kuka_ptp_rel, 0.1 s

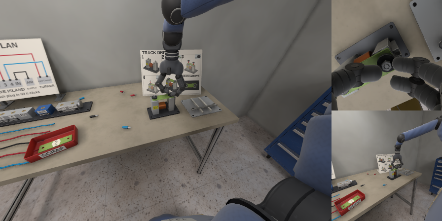R joints 147 32 -132 121 -60 36 -68, 628 -174 119, 0 0 -100, -51 -86 0, 12, tips 0 -18 158, 15 17 160, -15 16 160. Torso joints 458. Base. Head -14 40. Camera 137 -25 433, 74 -18 -65, -24 -97 0

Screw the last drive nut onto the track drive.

PTP_REL {A1 0.40, A2 0.11, A3 -0.55, A4 0.30, A5 0.50, A6 -0.37, A7 -10.13}
GRIP(11.8)
